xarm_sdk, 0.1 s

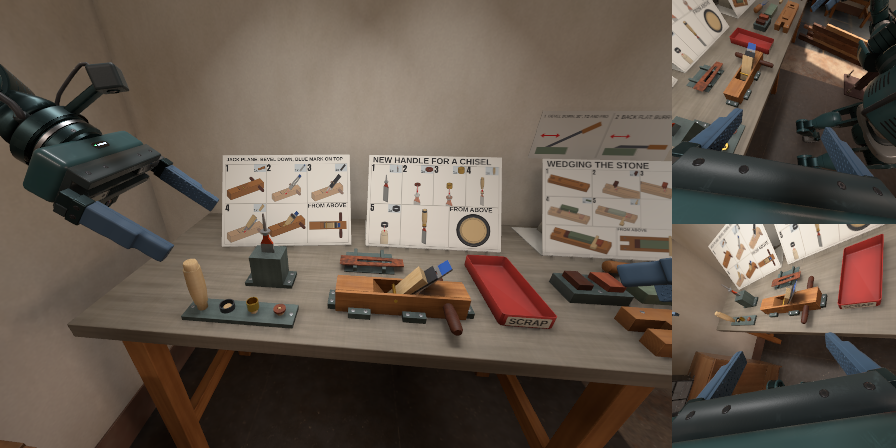R 260 -392 273, 70 37 -61, 10 -90 -43, 110. L 434 92 316, -14 -75 -65, -98 20 -2, 110. Base. Camera 119 -20 452, 87 -19 -45, -22 -98 0
right.set_servo_cartesian([260.3, -392.3, 273.5, -144.9, -41.9, -18.5])
right.set_gripper_position(850)
left.set_servo_cartesian([434.3, 92.4, 316.0, -178.3, -49.4, -103.0])
left.set_gripper_position(850)
base.move(0.0, 0.0, 0.0)

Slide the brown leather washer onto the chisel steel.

right.set_servo_cartesian([259.9, -392.0, 273.6, -144.9, -41.9, -18.4])
left.set_servo_cartesian([433.8, 92.9, 316.2, -178.2, -49.5, -103.1])
base.move(16.9, 1.0, -4.1)
